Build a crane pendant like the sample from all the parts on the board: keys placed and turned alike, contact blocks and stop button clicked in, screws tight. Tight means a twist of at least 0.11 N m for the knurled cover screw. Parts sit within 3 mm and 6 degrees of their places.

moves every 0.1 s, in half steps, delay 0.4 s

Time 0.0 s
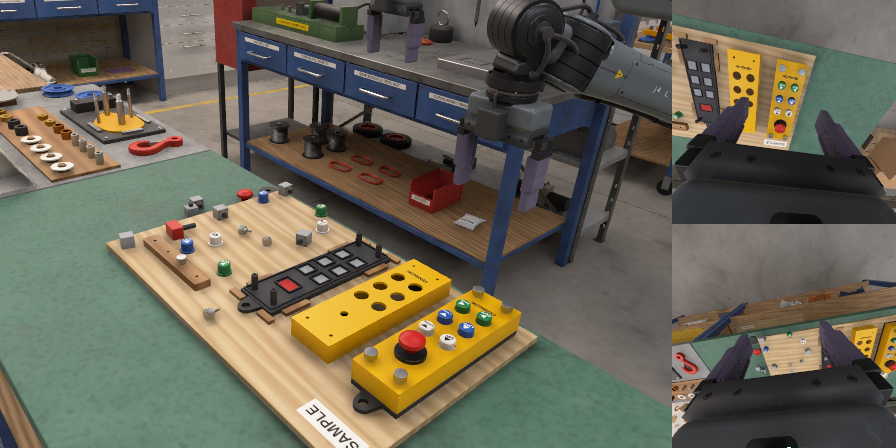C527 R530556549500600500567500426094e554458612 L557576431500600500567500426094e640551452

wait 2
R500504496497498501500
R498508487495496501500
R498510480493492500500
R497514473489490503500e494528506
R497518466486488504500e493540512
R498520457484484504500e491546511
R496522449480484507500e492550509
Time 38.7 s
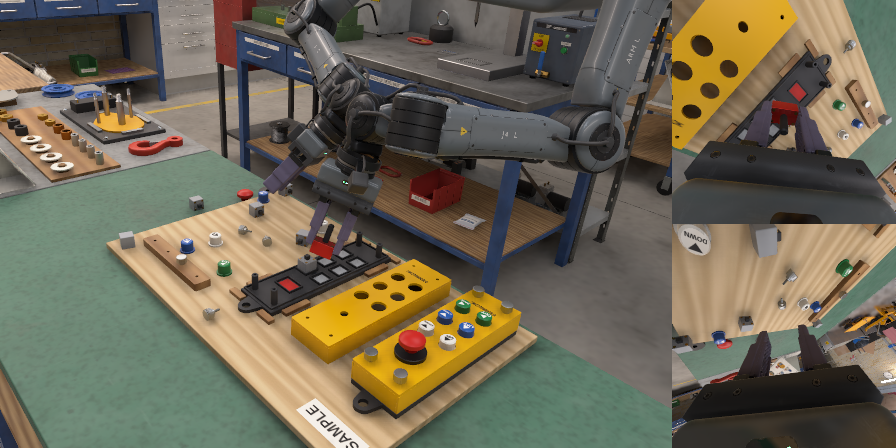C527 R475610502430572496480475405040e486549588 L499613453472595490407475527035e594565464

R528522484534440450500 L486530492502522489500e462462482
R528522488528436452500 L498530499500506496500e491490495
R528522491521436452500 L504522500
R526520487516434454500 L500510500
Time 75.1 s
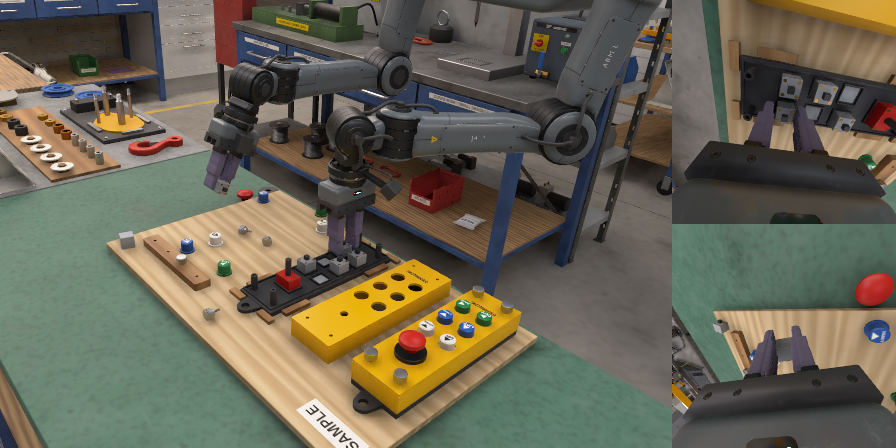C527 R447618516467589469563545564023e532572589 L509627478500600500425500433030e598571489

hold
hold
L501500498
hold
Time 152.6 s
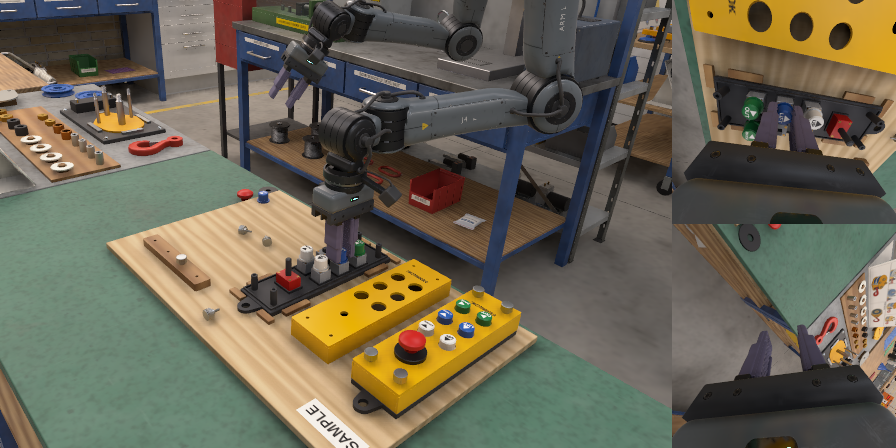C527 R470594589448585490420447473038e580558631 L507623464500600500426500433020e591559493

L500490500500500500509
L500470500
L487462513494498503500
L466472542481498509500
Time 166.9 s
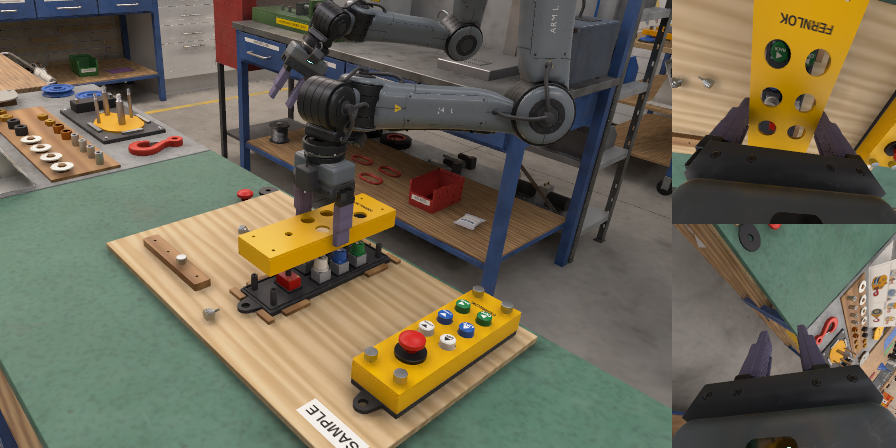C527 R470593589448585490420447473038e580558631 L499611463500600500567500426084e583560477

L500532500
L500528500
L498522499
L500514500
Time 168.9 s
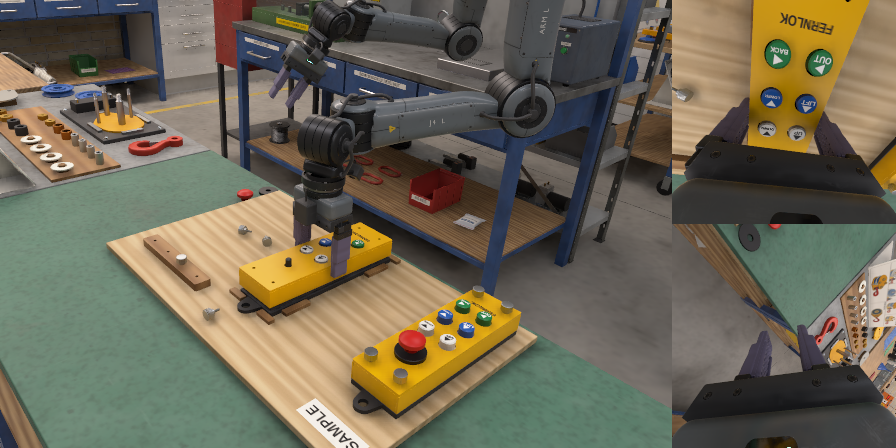C527 R470593590448585490420447473038e580558631 L499626463500600499567499426084e579561491

L498502499
L500502500
hold
hold
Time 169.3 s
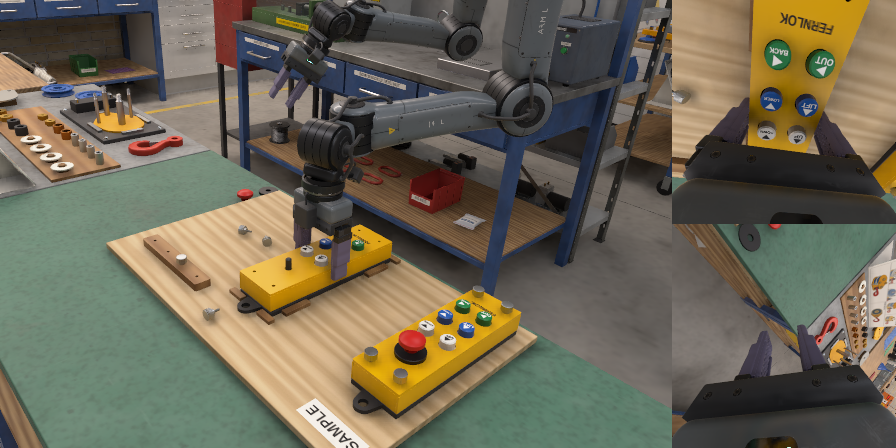C527 R470593589448585490420447473038e580558631 L499628463500600500567499426084e578560492

L500504500499500502510
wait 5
L498484499
L500458500
L497434505499510502466
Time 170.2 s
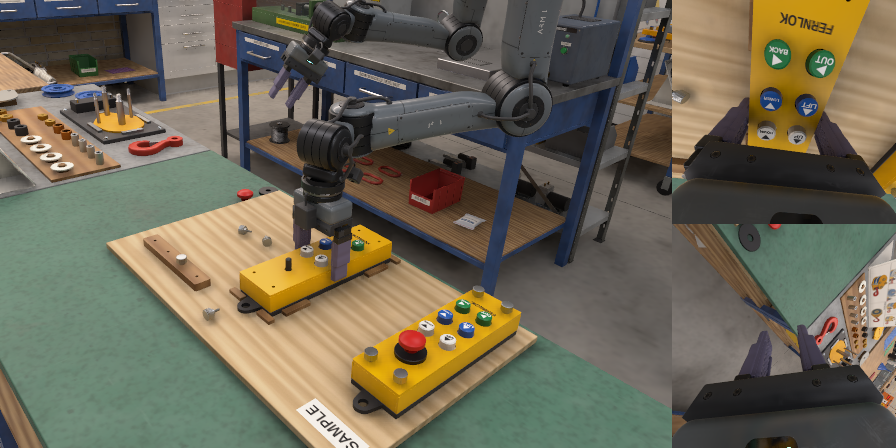C527 R470594589448585490420447473038e580558631 L499628463500600499567499426092e578561492

L493418517497526505500
L481418533492540509500
L469434549489550510500
L454456566488558509500
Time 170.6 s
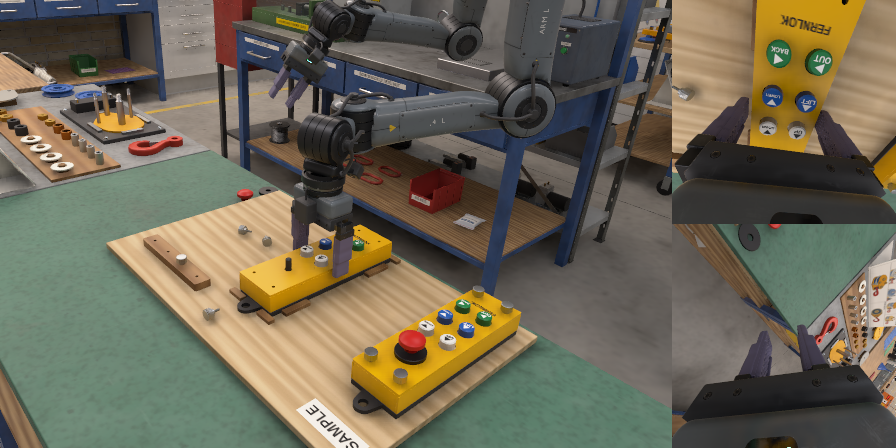C527 R470593590448585490420447473038e580558631 L499624463499600499567500426094e580561489

L437480579485564510500
L430496587482566510500
L428500590479568511500
L427498589478568510500
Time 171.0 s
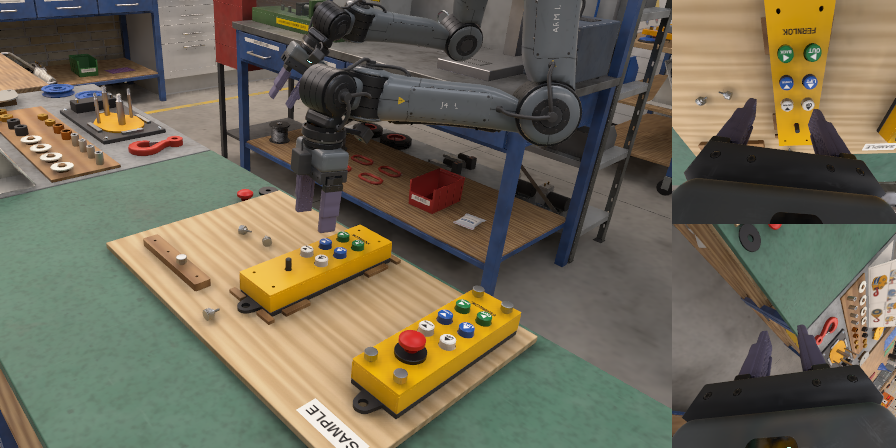C527 R470594589448585490419447473038e580558631 L495607469493600494544498410067e584559474

L427498589477566507500
L428498590474564505500
L428498590472564504500
L442498591475562499500
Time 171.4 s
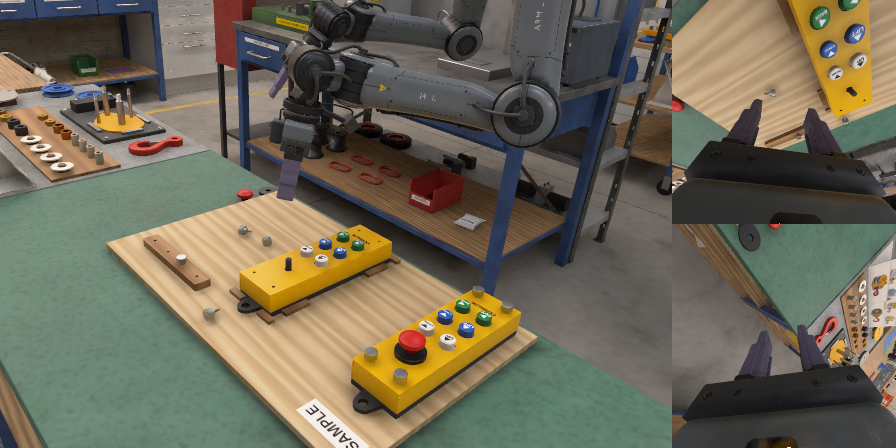C527 R470593590448585491420447473038e580558631 L480604488481597486496485401060e573558467

L464500600483558490500
L494502605493552477500
L521502610503548467500
L534506611510544464500
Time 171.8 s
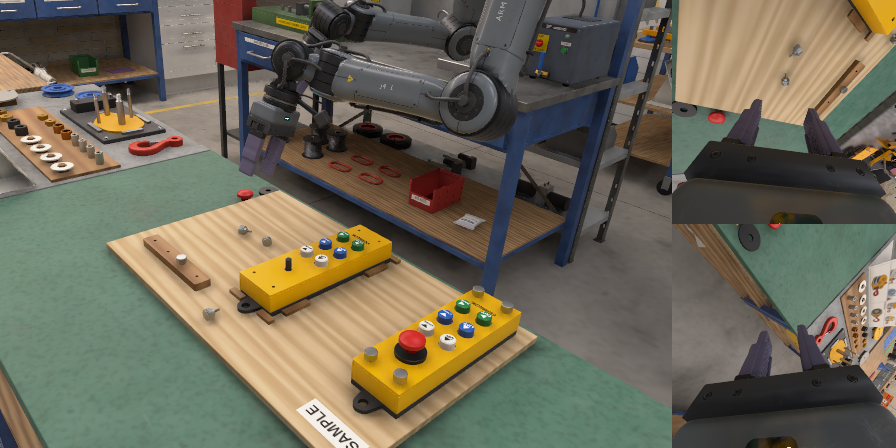C527 R470593589447585491420447473038e580558631 L463604510467592479446463424060e549554467

L536514605511542465500
L526534585510536471500
L514562559509526480500
L505586538507518488500
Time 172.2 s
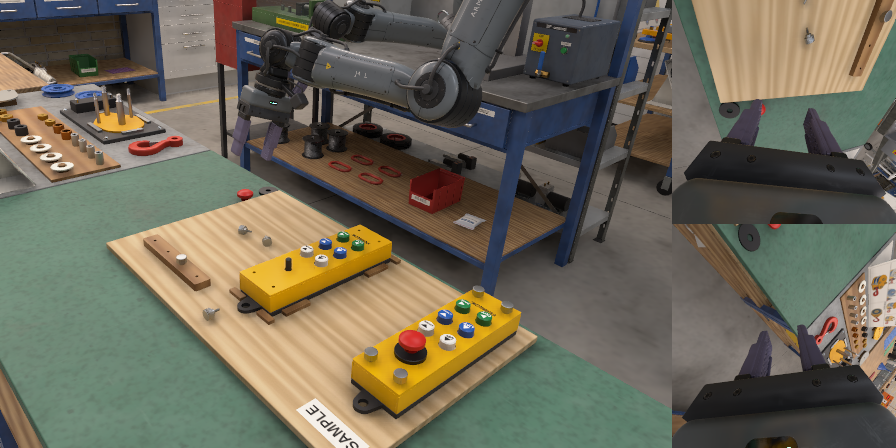C527 R470593589447585491420447473038e580558631 L462604530476596485418472450060e546556482

L499596525505512491500
L495586516503508495500
L495562509
L497536501502500501500
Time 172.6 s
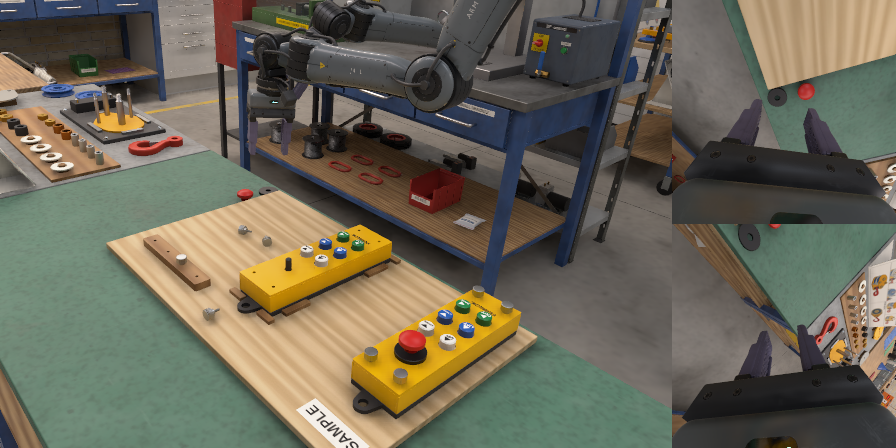C527 R470593590448585491420447473038e580558631 L468613549495600497404495473060e546555501

L500514500
hold
hold
hold
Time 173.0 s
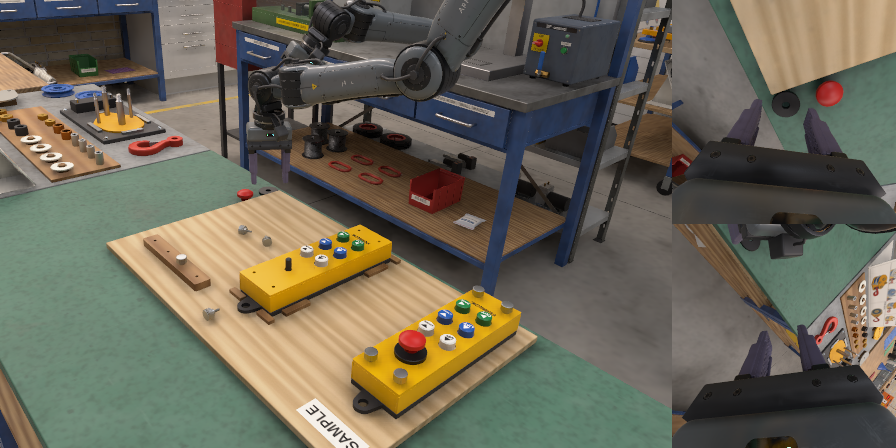C527 R470593590448585491420447473038e580558631 L468631554500600499402500480060e541552508

hold
hold
hold
L498514496
L497526494499500497460e490494513
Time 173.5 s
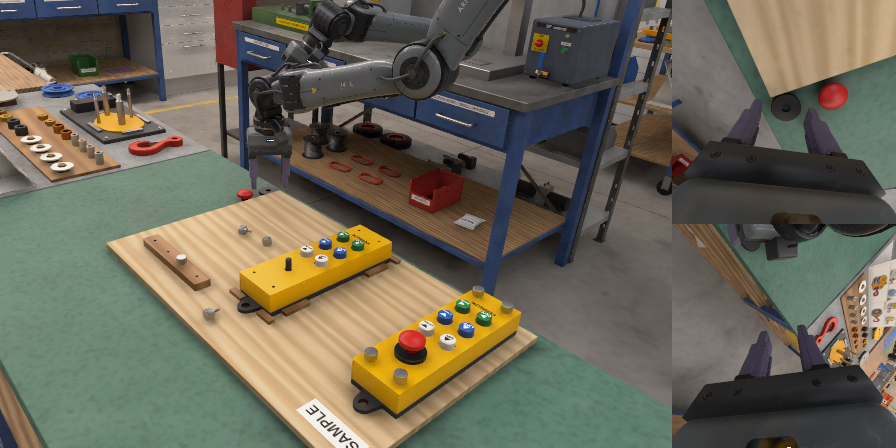C527 R470594589448585490420447473038e580558631 L468633554500600500402500480060e541552508

L496518495501500498460
L499504502500500500460
L500500500499500502460
L500500500500500500460
L501500498500500500490
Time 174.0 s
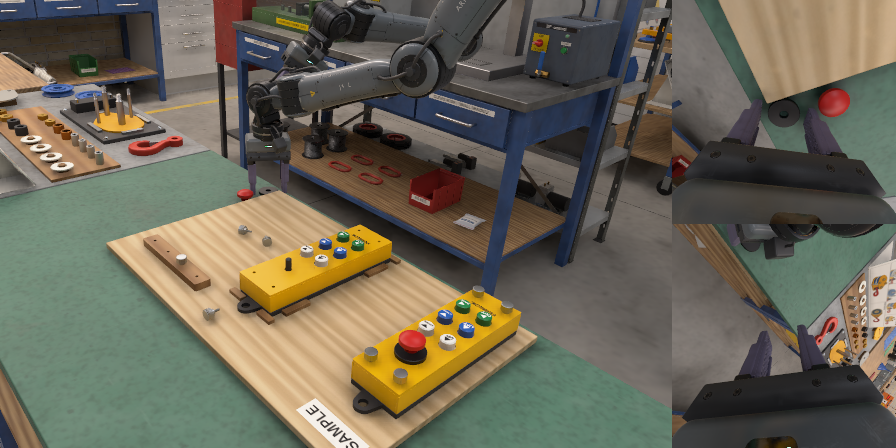C527 R470593590448585490420447473038e580558630 L467636553501600500402501480056e540551509

L500496500500500500490
L500474500500498500490
L500452493
L509458454
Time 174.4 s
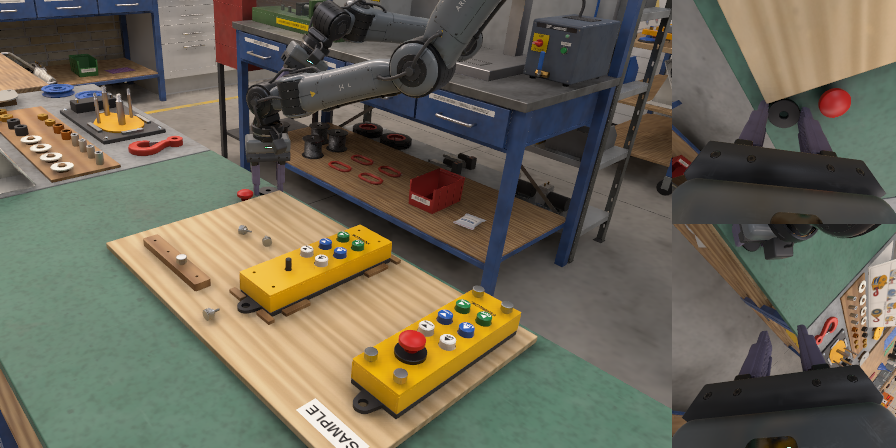C527 R470593589448585490420447473038e580558630 L467636553501600500402501480043e540551509

L517474412
L522482388
L523480383
L521478382
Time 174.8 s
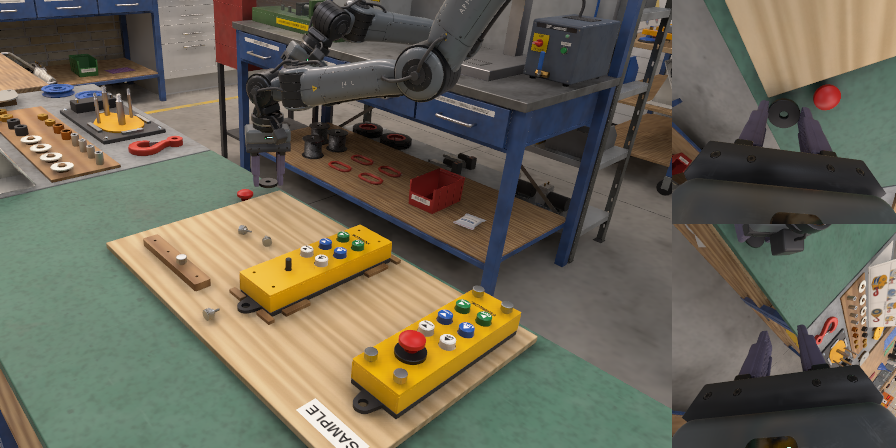C527 R470593590448585490420447473038e580558630 L467629551500600500402500479043e542552508

L521480382
L523480383
L523478383
L523478383
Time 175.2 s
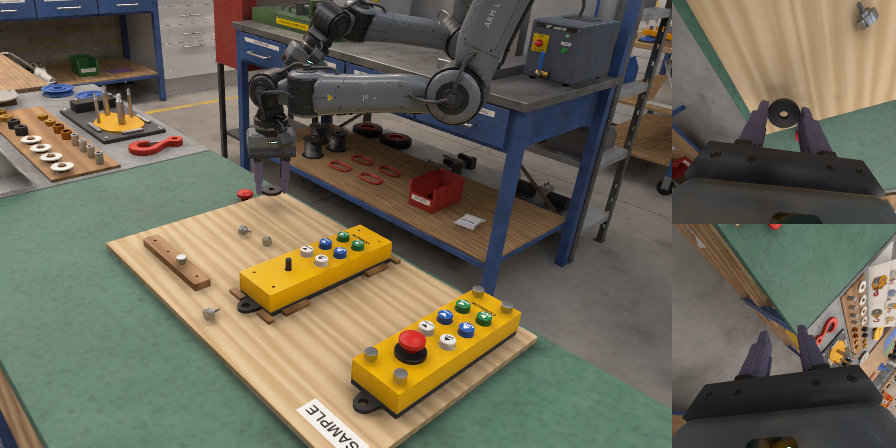C527 R470594589448585490420447473038e580558630 L472624527500600500402500479043e554558496

L520480384
L520480384
L522478385
L523478386
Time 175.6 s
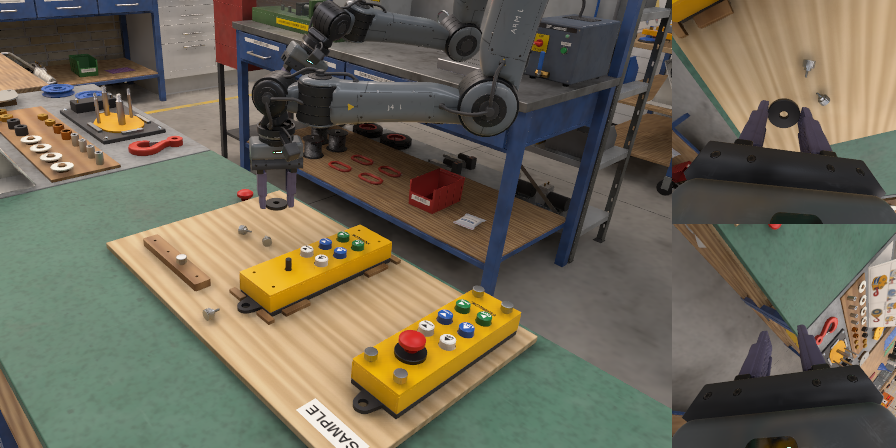C527 R470594589448585490420447473038e580558630 L477619501500600500402500479043e565560490

L522480385
L518482390
L516486402
L511508442
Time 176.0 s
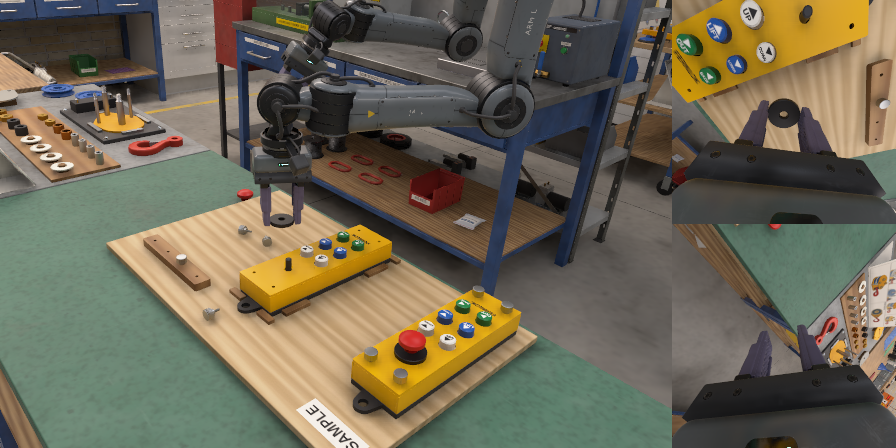C527 R470594589448585490420447473038e580558630 L482614475500600500402500479043e570561490

L504528477
L502524497
L500510500
hold
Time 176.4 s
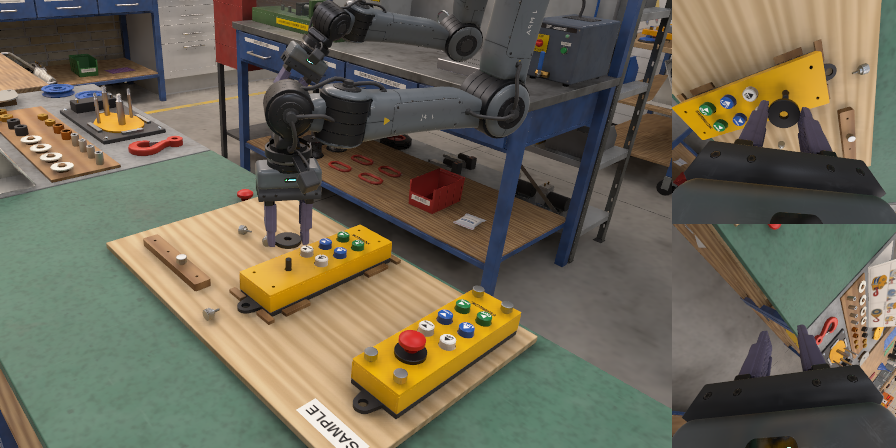C527 R470593589448585490420447473038e580558630 L486611452500600500402500479043e568561489

hold
hold
hold
hold
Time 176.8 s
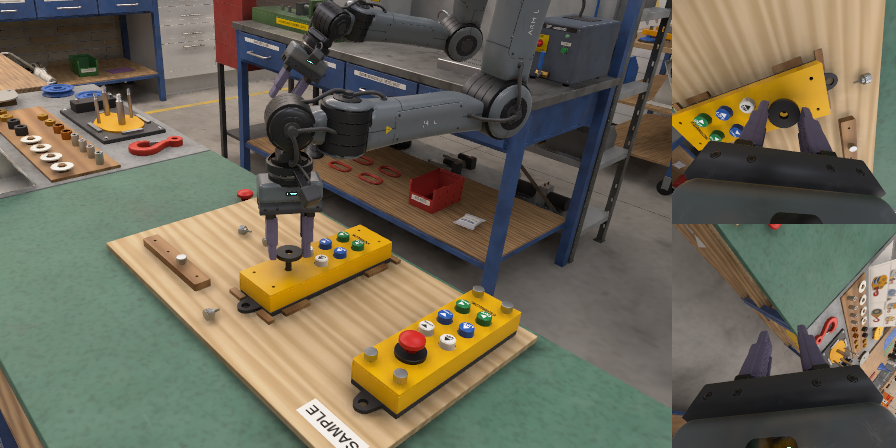C527 R470593589448585490420447473038e580558630 L486616451501600500402501479043e568561488

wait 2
L500502500
hold
L498504499
L498508499
L500514500
L503520499
L502524501
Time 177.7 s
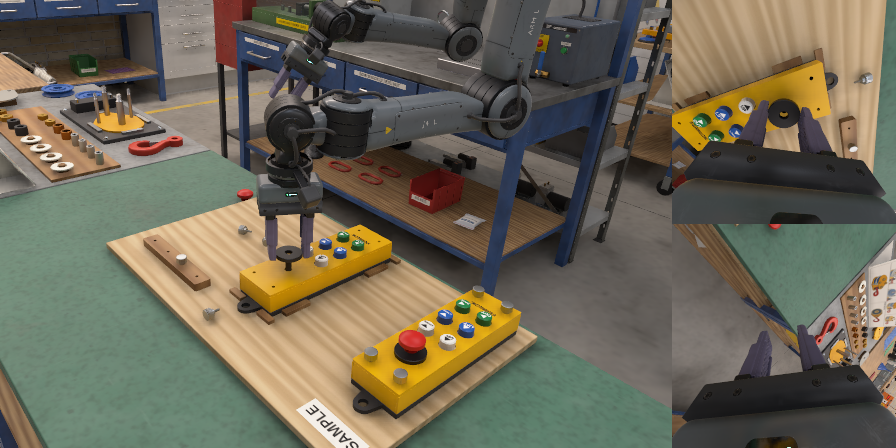C527 R470593589448585490420447473038e580558630 L486616451501600500402500479043e568561488

L500522500
L500514500
L500508500
hold
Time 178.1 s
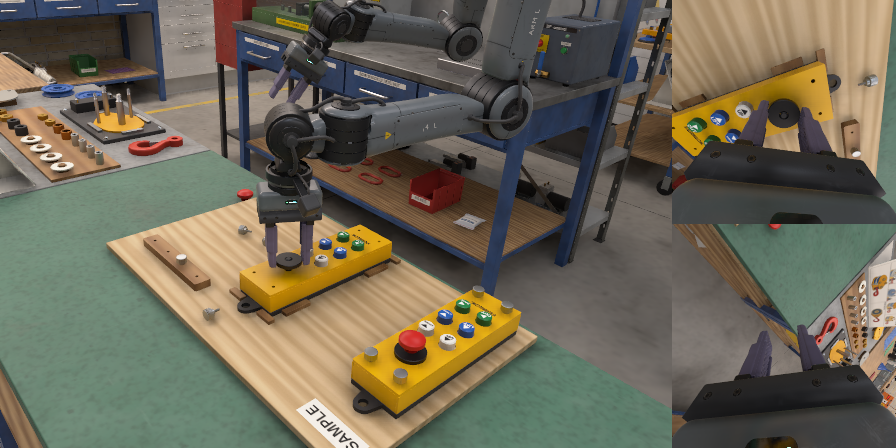C527 R470594589448585490420447473038e580558630 L486620451501600500402501479043e568561487

hold
hold
L500502500502500501510
L500502500502500501507
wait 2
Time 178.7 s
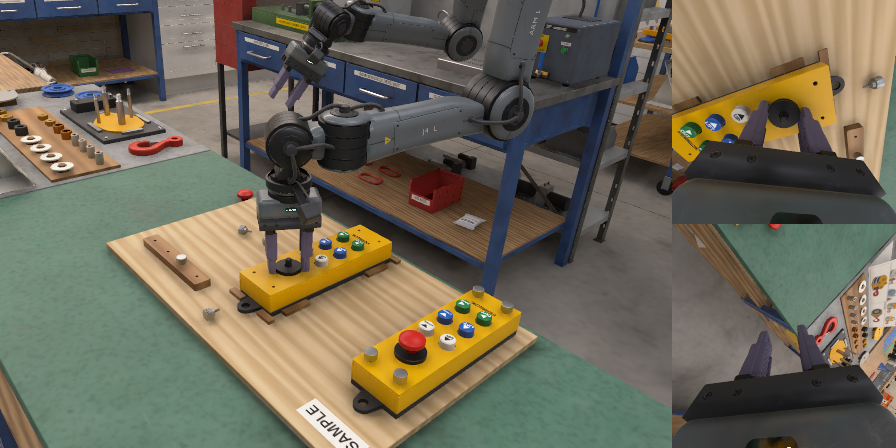C527 R470594589448585490420447473038e580558630 L486622451501600500402501479043e568561486

hold
hold
L500486500
L500460500
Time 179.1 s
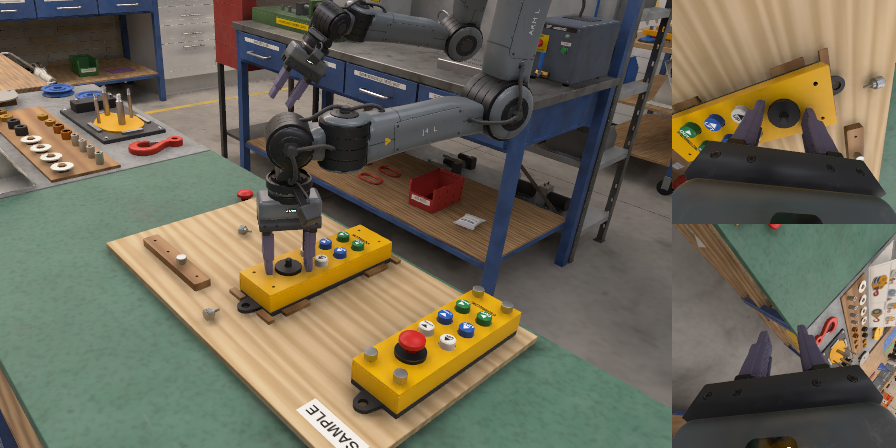C527 R470594589448585490420447473038e580558630 L486622451500600501402500479052e568561486

L491458523499496502500
L478482561500488500503
L471502592499484497500
L467508603498484499500
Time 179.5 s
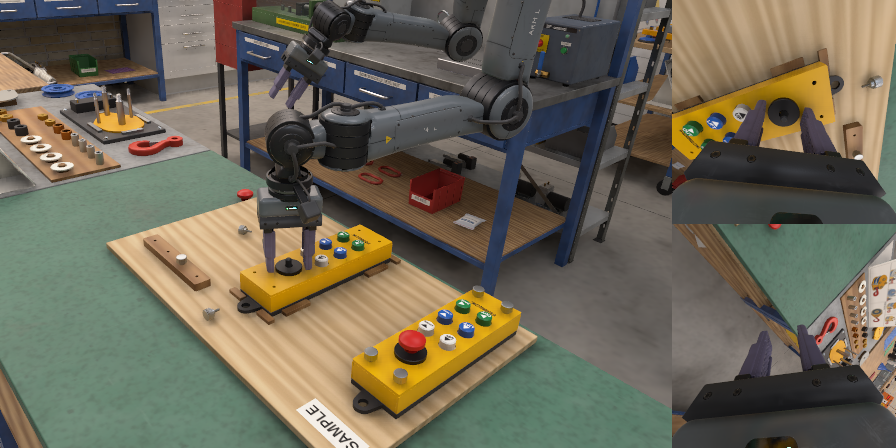C527 R470593589448585490420447473038e580558630 L486620451500600501402500479050e568561487

L466510605500484500500
L466510605502484501500
L463510606502484501500
L463508606500484500500
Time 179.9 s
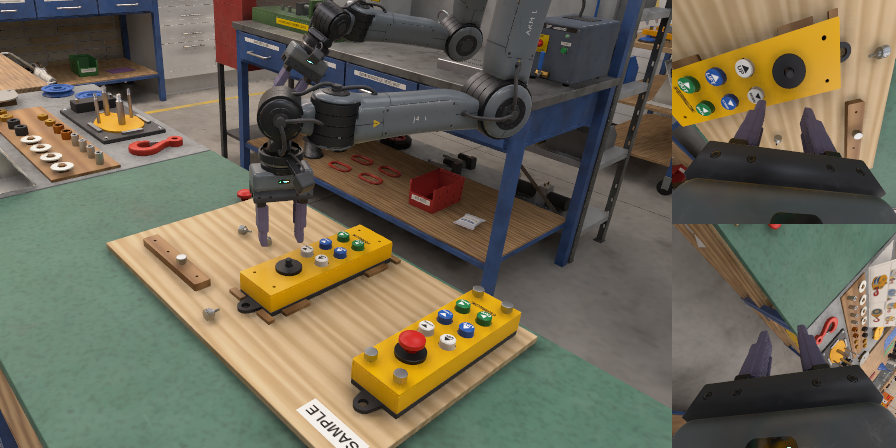C527 R470593590448585490419447473038e580558630 L481616466500600500405500470052e568561488

L465506607500484500500
L465502607502484501500
L465500607502484501500
L465500607502484501500
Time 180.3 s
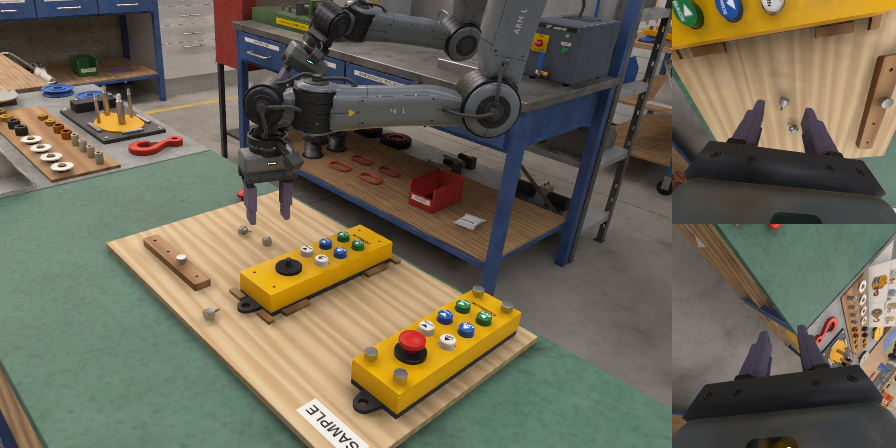C527 R470593589448585491420447473038e580558631 L473619489500600500409500458053e565560488

L463500606500484500500
L465500607500484500500
L466508601502484501500
L470526589502484501500e449468558
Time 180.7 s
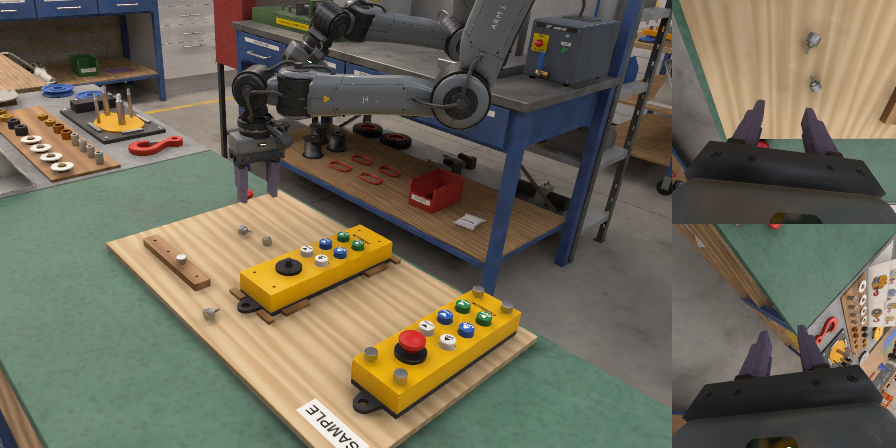C527 R470593589448585491420447473038e580558631 L465619513500600500415500447053e555559492

L478536564500488500500
L489538535500494500500
L497530510
L502514501
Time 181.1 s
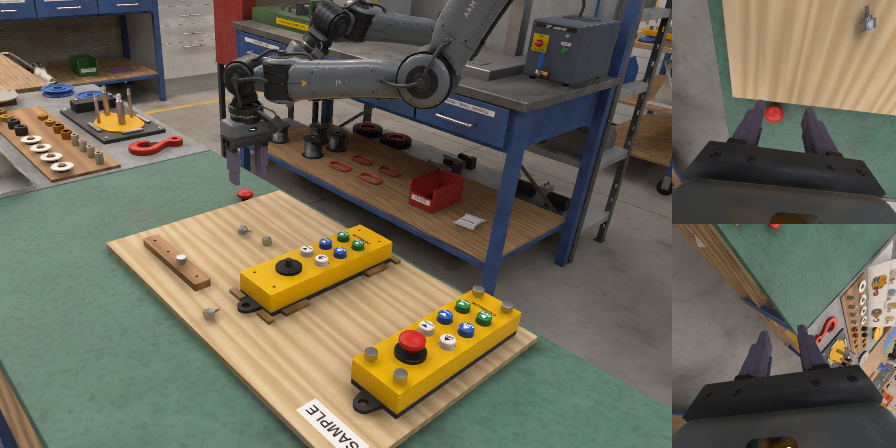C527 R470593590448585491420447473038e580558631 L457621536500600500423500437053e542554501

hold
hold
hold
hold
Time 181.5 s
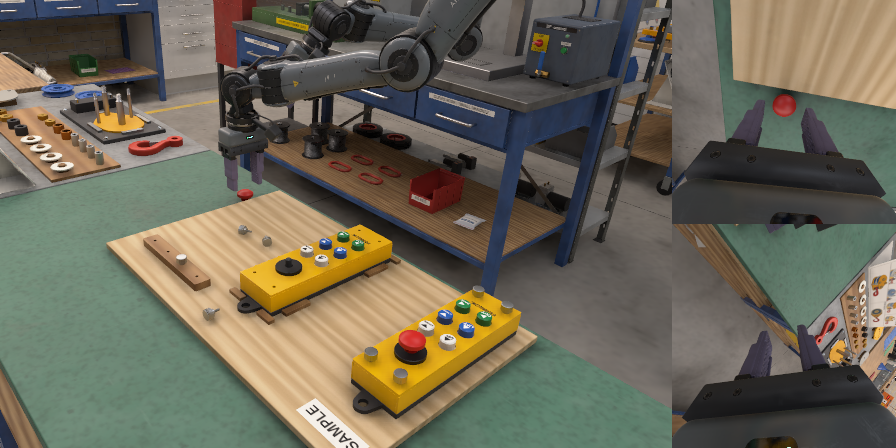C527 R470593589448585490420447473038e580558631 L455628543501600500425500433053e535548509

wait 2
L499516497
L498532496
L499532497499498502500
L498524499499498502460
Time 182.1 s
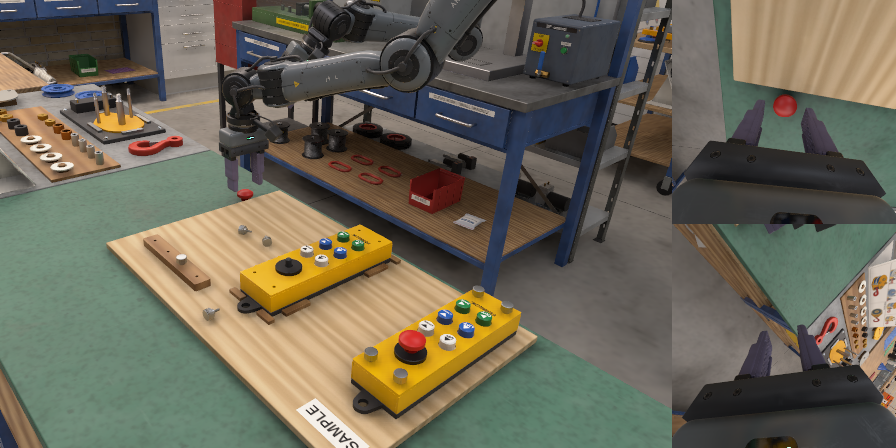C527 R470594589448585490420447473038e580558631 L455628543500600500425500433053e535549509

L500516500500500500460
L499504502502500501460
L500500500502500501460
L501500498500500500490
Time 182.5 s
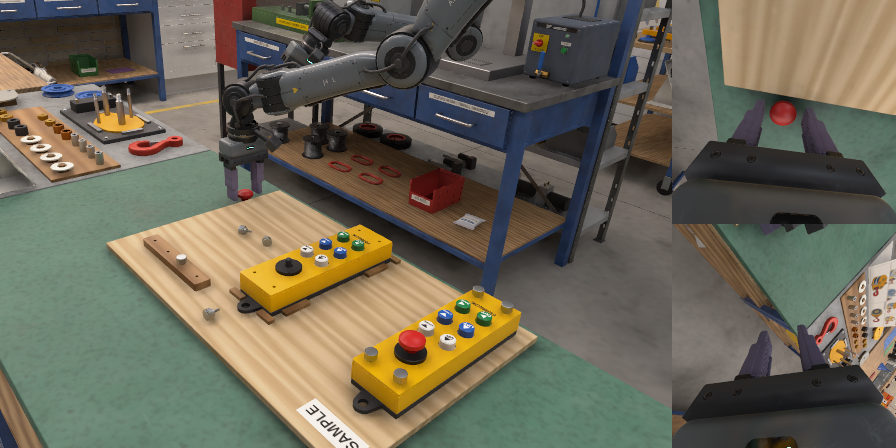C527 R470593589448585490420447473038e580558631 L455634542500600499426499433053e534547510

L500500500500500500490
L500496500500500500490
L502472501
L504452493
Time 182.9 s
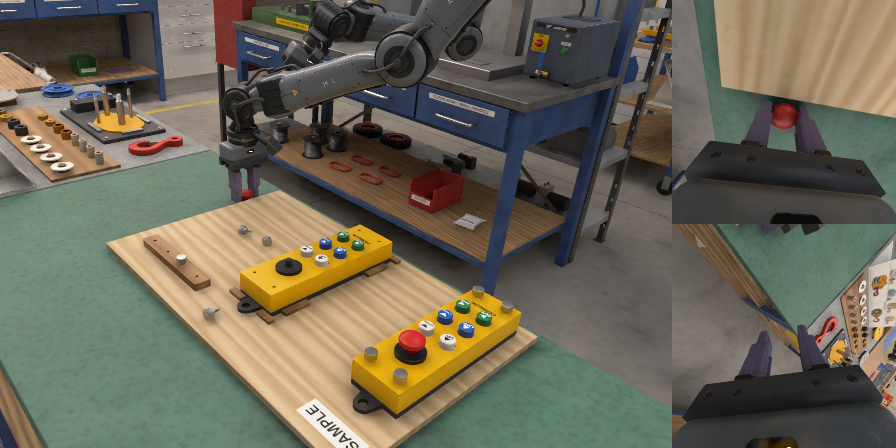C527 R470593590448585490420447473038e580558631 L455636543499600500426500433034e533547510

L513458459
L526474420
L535480398
L537480394
